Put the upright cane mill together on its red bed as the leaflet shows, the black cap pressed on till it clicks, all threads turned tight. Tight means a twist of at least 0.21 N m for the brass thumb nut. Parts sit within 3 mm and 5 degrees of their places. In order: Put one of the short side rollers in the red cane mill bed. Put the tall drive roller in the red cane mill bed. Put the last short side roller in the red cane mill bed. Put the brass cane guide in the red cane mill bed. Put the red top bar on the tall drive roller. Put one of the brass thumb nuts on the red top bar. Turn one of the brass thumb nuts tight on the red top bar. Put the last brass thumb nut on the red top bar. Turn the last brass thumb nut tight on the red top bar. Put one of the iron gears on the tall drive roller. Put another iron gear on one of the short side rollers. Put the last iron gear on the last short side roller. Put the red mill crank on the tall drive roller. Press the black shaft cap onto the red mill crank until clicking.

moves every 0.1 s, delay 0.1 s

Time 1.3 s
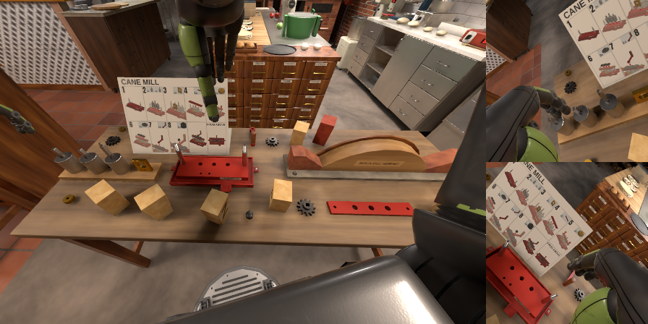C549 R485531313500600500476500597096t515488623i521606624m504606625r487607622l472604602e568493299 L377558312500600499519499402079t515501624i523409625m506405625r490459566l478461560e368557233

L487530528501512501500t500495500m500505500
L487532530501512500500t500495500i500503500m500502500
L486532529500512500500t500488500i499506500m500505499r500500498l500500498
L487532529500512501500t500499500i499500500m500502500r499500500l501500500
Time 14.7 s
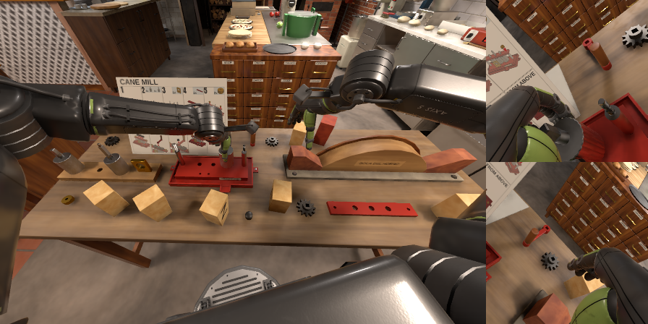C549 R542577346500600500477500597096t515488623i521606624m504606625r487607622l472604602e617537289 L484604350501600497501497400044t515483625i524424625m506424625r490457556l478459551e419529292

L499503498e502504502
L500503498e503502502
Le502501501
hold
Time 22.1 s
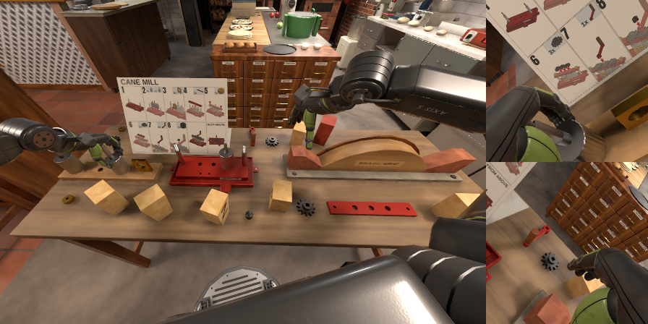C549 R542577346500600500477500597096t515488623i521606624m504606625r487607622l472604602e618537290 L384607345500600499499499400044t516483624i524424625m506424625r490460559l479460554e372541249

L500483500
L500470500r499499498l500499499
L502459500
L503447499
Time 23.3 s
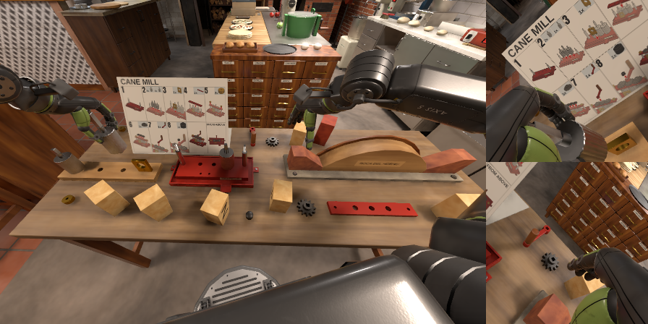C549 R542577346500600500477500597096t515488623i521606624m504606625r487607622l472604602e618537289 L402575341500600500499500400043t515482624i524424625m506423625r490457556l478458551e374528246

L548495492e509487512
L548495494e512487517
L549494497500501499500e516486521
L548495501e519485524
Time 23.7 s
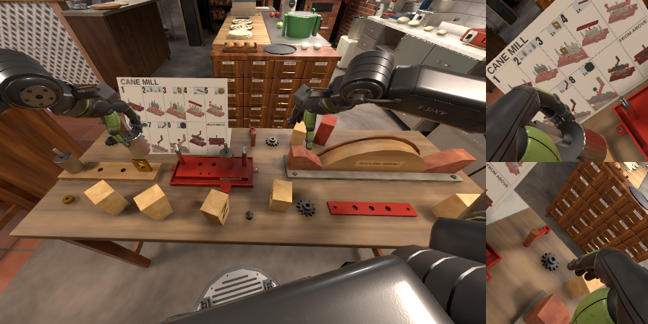C549 R542577346500600500477500597096t515488623i521606624m504606625r487607622l472604602e618537289 L423575338499600500499500400043t515482624i524424625m506423625r490457556l478458551e378524251

L547495503e523485527
L547495506e526487529
L546495509e529489530
L546495511e532490530
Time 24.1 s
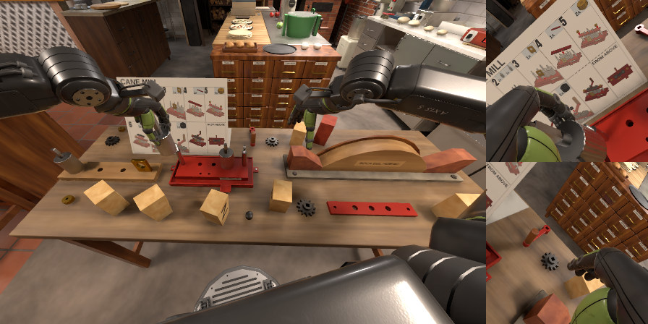C549 R542577346500600500477500597096t515488623i521606624m504606625r487607622l472604602e618537289 L443575339500600499498499400043t515483624i524424625m506423625r490457556l478458551e387518263

L545497512e533492529
L541506511500500499500e532498528
L535517509e528504525
L521529505e518512520
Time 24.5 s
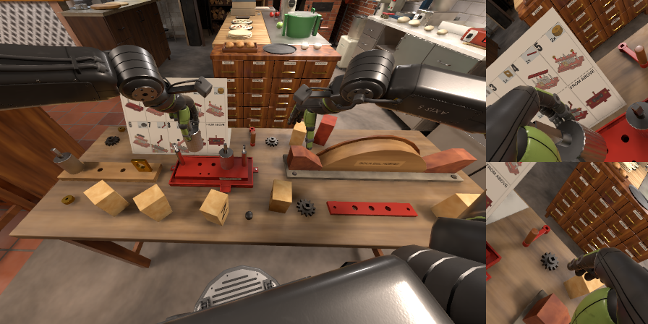C549 R542577346500600500477500597096t515488623i521606624m504606625r487607622l472604602e617537289 L462576345500600499499499400043t516483624i524424625m506423625r490457556l478458551e401515275

L508537501e509517516
L500536498e503518512
L498528498e502514508
L499513498e503508505
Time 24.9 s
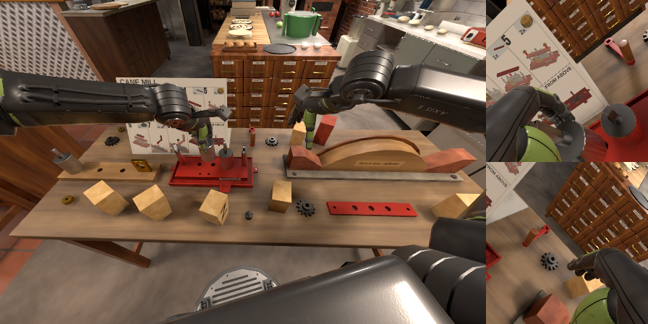C549 R542578346500600500477500597096t515488623i521606624m504606625r487607622l472604602e617537289 L469593347500600499499499400044t516483624i524424625m506423625r490457556l478458551e406522283

L500501498e501503502
Le500500500
hold
hold
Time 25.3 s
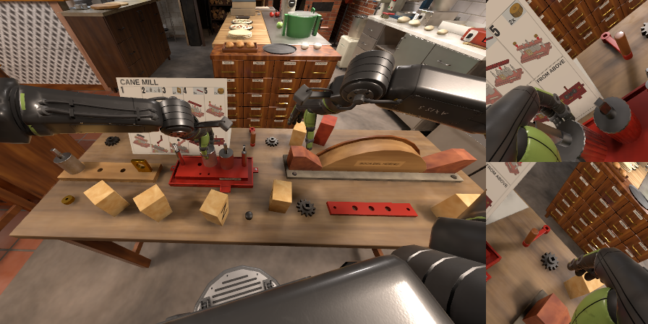C549 R542578346500600500477500597096t515488623i521606624m504606625r487607622l472604602e617537289 L469597347500600499499499400043t516483624i524424625m506423625r490457556l478458551e406524284

hold
L498494498
L497494498
hold
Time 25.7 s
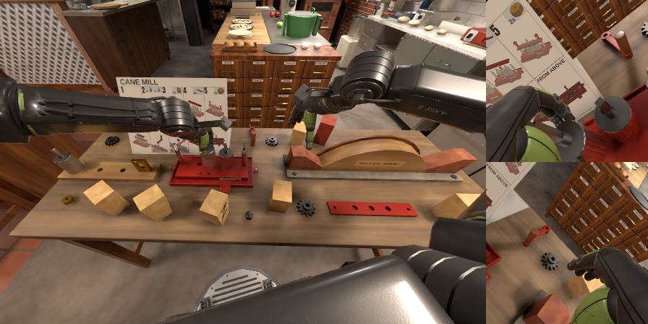C549 R542577346500600500477500597096t515488623i521606624m504606625r487607622l472604602e617537289 L468597347501600499499499400043t516483624i524424625m506423625r490457556l478458551e406524284

hold
hold
L502497502
L505498505500499501500
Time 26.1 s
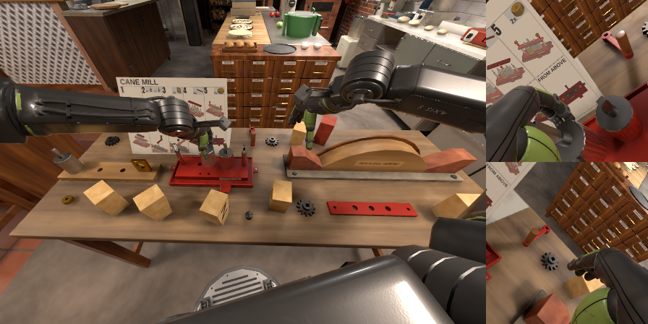C549 R542577346500600500477500597096t515488623i521606624m504606625r487607622l472604602e617537289 L468597347501600499499499400043t516483624i524424625m506423625r490457556l478458551e405524283

L506499506
L505498505
L502499503500500500500
L500499500
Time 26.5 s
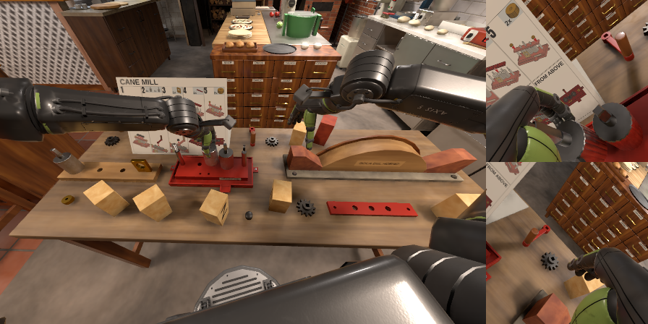C549 R542578346500600500477500597096t515488623i521606624m504606625r487607622l472604602e617537289 L470598350500600499500499400043t516483624i524424625m506423625r490457556l478458551e409525286

L499500498
L500500498e503500502
L500500498e504500502
L500499499e503501502
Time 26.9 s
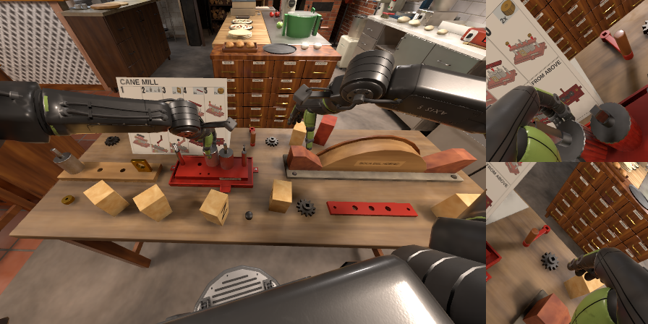C549 R542578346500600500477500597096t515488623i521606624m504606625r487607622l472604602e617537289 L470601350500600499500499400043t516483624i524424625m506423625r490457556l478458551e409526287

L499498498e502501501
Le502500501
L499495498
hold
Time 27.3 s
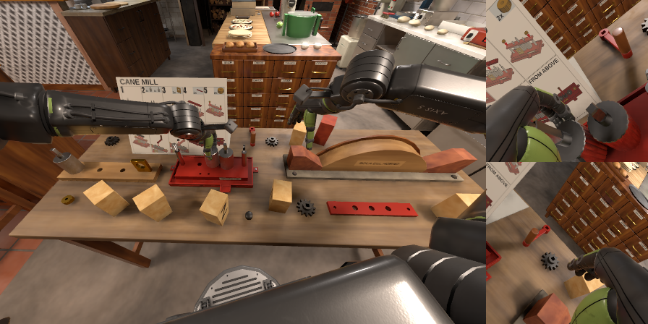C549 R542577346500600500477500597096t515488623i521606624m504606625r487607622l472604602e617537289 L470602350499600499500499400043t516483624i524424625m506423625r490457556l478458551e410526287

hold
L499498499
L499501499
L500503498
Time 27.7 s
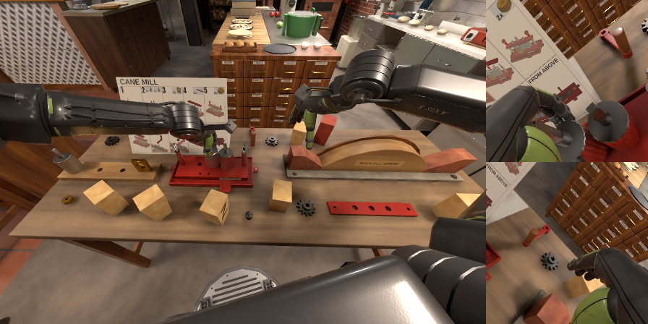C549 R542577346500600500477500597096t515488623i521606624m504606625r487607622l472604602e617537289 L470602350500600499500499400043t516483624i524424625m506423625r490457556l478458551e409527287

L500502498
hold
hold
hold
L499501498t503465490i498518496m499518494
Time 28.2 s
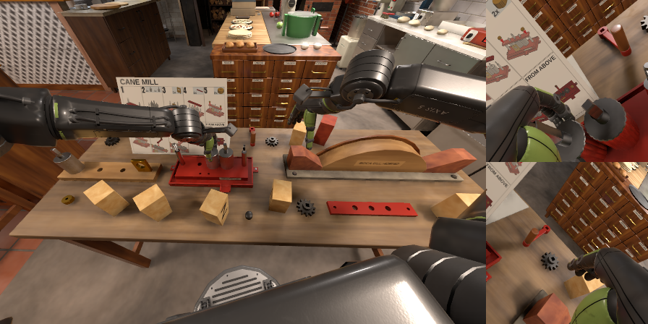C549 R542577346500600500477500597096t515488623i521606624m504606625r487607622l472604602e617537289 L470604350500600499500499400043t516483624i524424625m506424625r490457556l478458551e409528288

Lt501488498i499506499m500506499
Lt500501500i500499500m500499500
Lt500503500i500497500m501497500
Lt500504500i500495500m500495500
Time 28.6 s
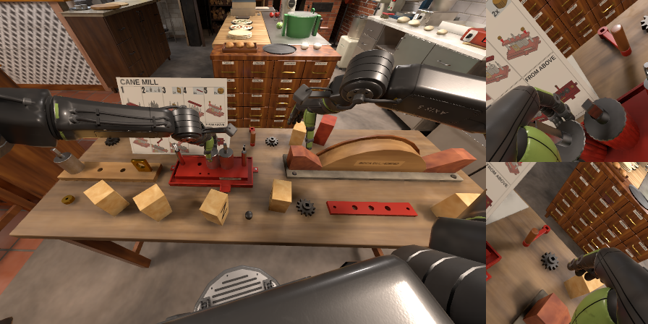C549 R542577346500600500477500597096t515488623i521606624m504606625r487607622l472604602e617537290 L470604351500600499500499400047t515485624i524423626m506422626r490457556l478458551e409528288

Lt500515499i499485499m500485499r500502504l500502504
Lt500512500i499488500m500488500l500501503
Lt500506500i500495500m500496500r500502507l501502506
L500497499t500499500r500500504
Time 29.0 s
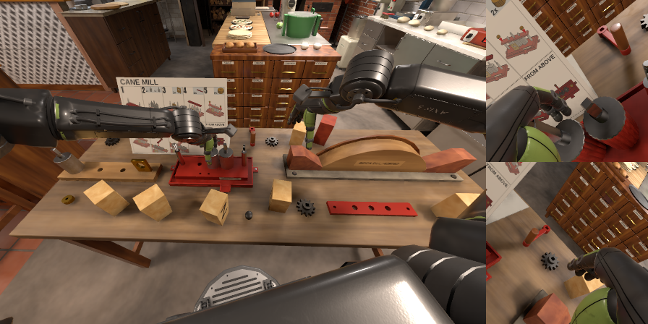C549 R542577346500600500477500597096t515488623i521606624m504606625r487607622l472604602e617537290 L470605350500600499500499400073t515497624i523409625m506409625r490459559l478460554e409528288

L499487499r500500504l500500503
L497475499500499500500i500501500l500500502e499485494
L485471499500496500500r500500502e493482489
L471473498500494500500
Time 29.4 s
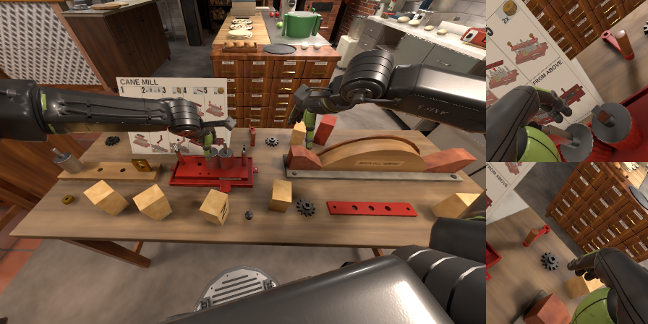C549 R542577346500600500477500597096t515488623i521606624m504606625r487607622l472604602e617537289 L469598350500600499501499400069t515495624i524411625m506412625r490459564l478461558e409525287

L458484498500491500500r500501501l501500501
L450494498500489500500r500501501
L448499498500489500500e476500481
L448499498500489500500e478500481
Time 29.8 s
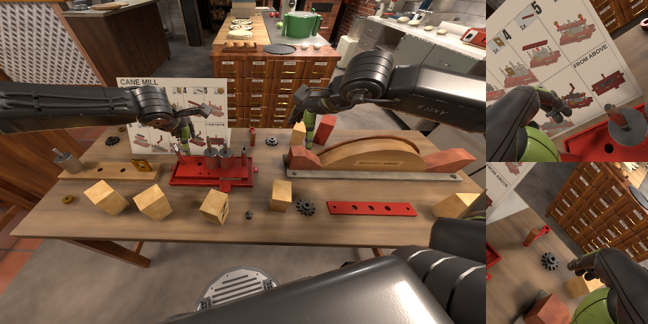C549 R542577346500600500477500597096t515488623i521606624m504606625r487607622l472604602e617537290 L451593350500600499515499401068t515495624i524412625m506412625r490460566l479461559e400522279

L449499497500488501500e479502481
L448499497500488501500e480503481
L448499498500489500500e481504481
L448499498500489500500e482505482
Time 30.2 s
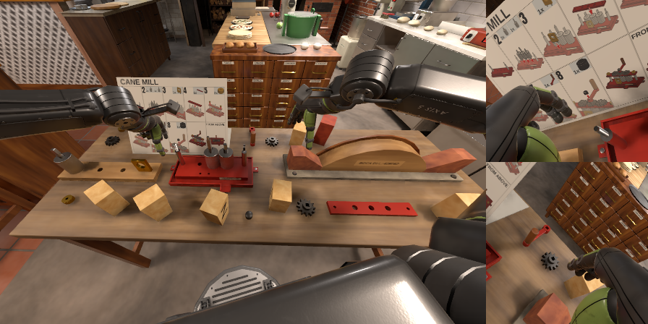C549 R542577346500600500477500597096t515488623i521606624m504606625r487607622l472604602e617537290 L429593349500600499532499405068t515495624i524412625m506412625r490460566l479461559e390523270

L448499497501488501500e484506483
L448500497501488501500e486505483
L448499498500489500500e487507484
L449498498500489500500e486514486
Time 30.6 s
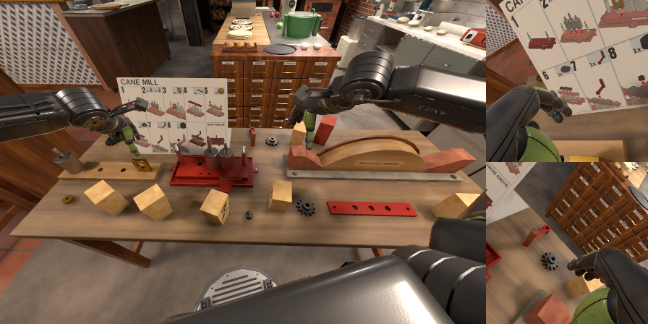C549 R542578346500600500477500597096t515488623i521606624m504606625r487607622l472604602e618537290 L406593348500600500548500412068t515495624i524412625m506412625r490460566l479461559e383525262

L449499497500488501500
L448500497500488501500
L449499497500489500500
L449499497500489500500
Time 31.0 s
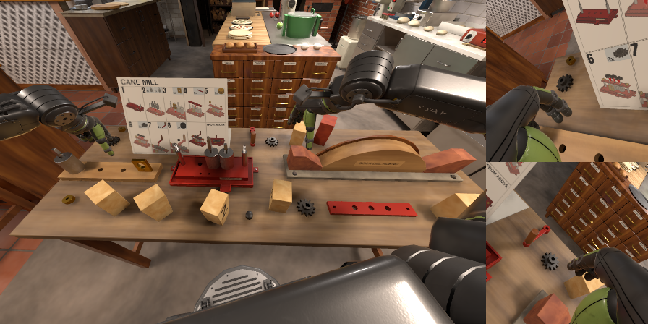C549 R542577346500600500477500597096t515488623i521606624m504606625r487607622l472604602e618537290 L384593348500600499563499422068t515495624i524412625m506412625r490460566l479461559e378530257

L450498497501488501500e497504497
L449498498501488501500e499503499
L449499498501489501500e500504502
L450500497500489500500e501506505
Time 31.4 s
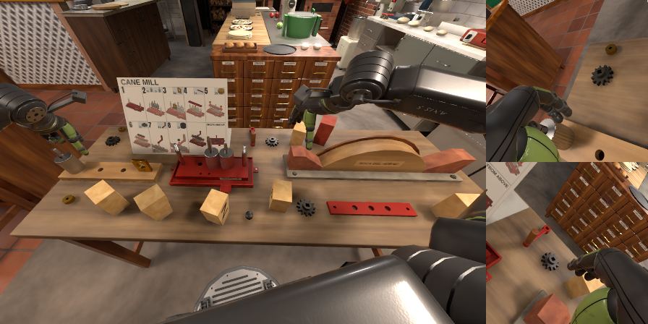C549 R542578346500600500477500597096t515488623i521606624m504606625r487607622l472604602e618537290 L361593347500600500575500434068t515495624i524412625m506412625r490460566l479461559e376533255

L450498497500488500500e503506509
L454500497501489501500e504506511
L469510498501493501500e503509510
L486517499500497501500
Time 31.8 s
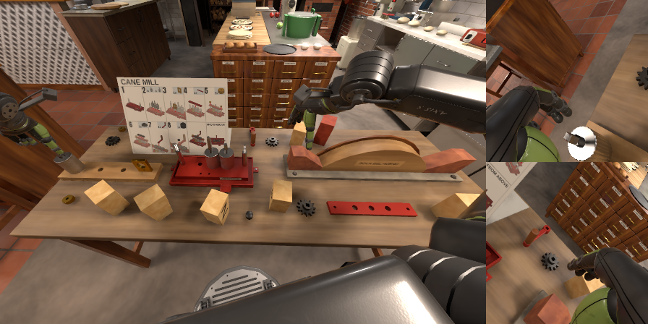C549 R542577346500600500477500597096t515488623i521606624m504606625r487607622l472604602e618537290 L341594346501600500585500447068t515495624i524412625m506412625r490460566l479461559e377535258

L496512499
L500504499
hold
hold
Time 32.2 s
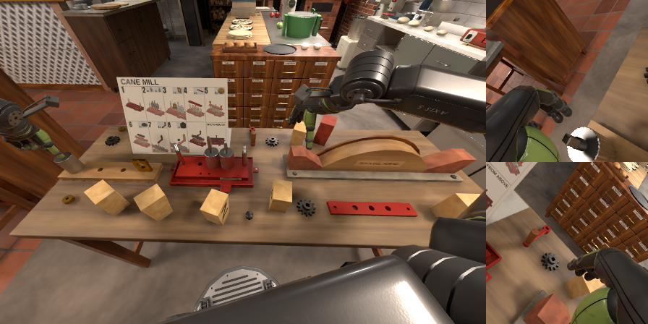C549 R542577346500600500477500597096t515488623i521606624m504606625r487607622l472604602e618537290 L339599346500600500586500448068t515495624i524412625m506412625r490460566l479461559e378538259

hold
hold
L501499500
L502499500
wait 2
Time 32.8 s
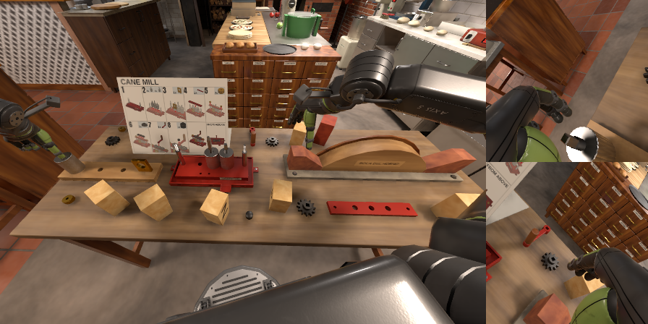C549 R542577346500600500477500597096t515488623i521606624m504606625r487607622l472604602e618537290 L339599346500600500586500448068t515495624i524412625m506412625r490460566l479461559e378538260

hold
L501509499
L501519499
L501523499
L500520499
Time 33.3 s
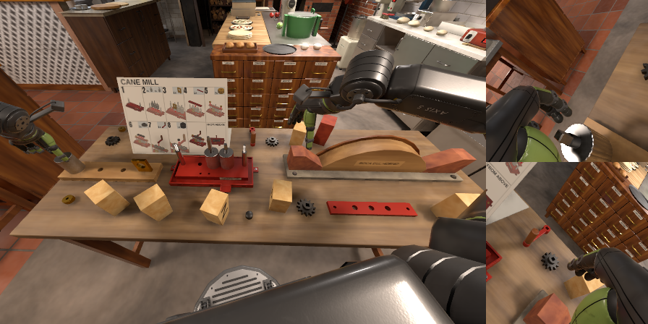C549 R542577346500600500477500597096t515488623i521606624m504606625r487607622l472604602e618537290 L339603346500600500586500448068t515495624i524412625m506412625r490460566l479461559e377540260

L500512499
L501503499
hold
hold
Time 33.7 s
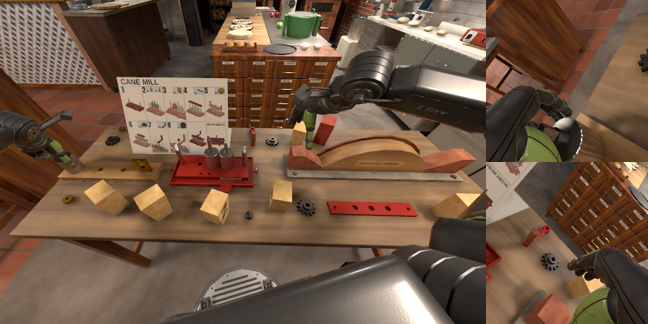C549 R542577346500600500477500597096t515488623i521606624m504606625r487607622l472604602e618537290 L339609346500600500586500448068t515495624i524412625m506412625r490460566l479461559e378543261

Lt500494500i500505500m500505500
hold
Lt500494500i500505500m500505500
Lt500495500i500505500m500505500
